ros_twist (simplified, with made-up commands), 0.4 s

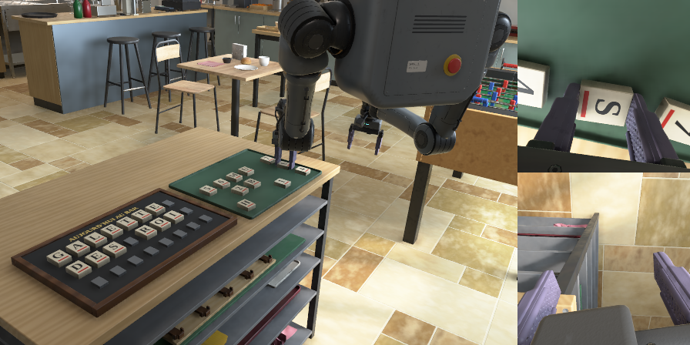R 509 -265 58, 7 0 -100, -67 -74 -5, 94. L 525 51 20, 0 0 -100, 76 65 0, 46. Base. Camera -928 718 688, 85 -33 -41, -34 -94 5

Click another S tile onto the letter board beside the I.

right_twist: {linear: {x: 0.000, y: 0.000, z: 0.000}, angular: {x: 0.00, y: 0.00, z: 0.00}}
right_gripper: {position: 0.094}
left_twist: {linear: {x: -0.001, y: 0.002, z: 0.032}, angular: {x: 0.00, y: 0.00, z: 0.00}}
left_gripper: {position: 0.042}
cmd_vel: {linear: {x: 0.000, y: 0.000}, angular: {z: 0.000}}
